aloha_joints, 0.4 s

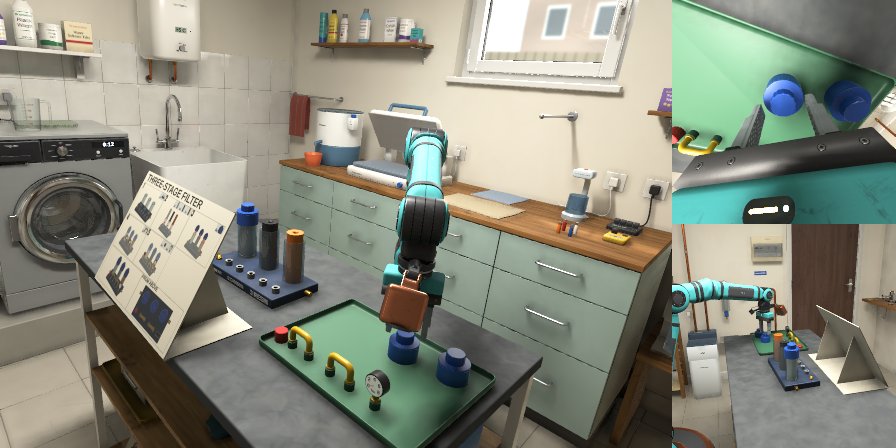R joints -73 12 88 0 79 4, 275 689 928, 0 0 -100, -93 37 0, 57. Base. Camera 528 1410 1378, -13 -94 -31, -99 11 7
[-1.270, 0.214, 1.541, -0.002, 1.383, 0.078, 0.52, 0.000, 0.000, 0.000]

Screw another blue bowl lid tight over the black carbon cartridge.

[-1.269, 0.215, 1.562, -0.002, 1.361, 0.078, 0.52, 0.000, 0.000, 0.000]
